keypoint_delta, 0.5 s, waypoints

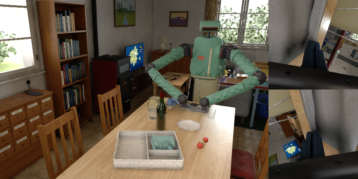R 497 778 2031, 33 50 80, -19 86 -47, 2. L 669 779 1961, 33 50 80, 19 -87 46, 2. Base. Camera 811, 0 30 95, 100 0 0

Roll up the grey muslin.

R498498493501497503499504499 L498497494500497503499504499 B500501500
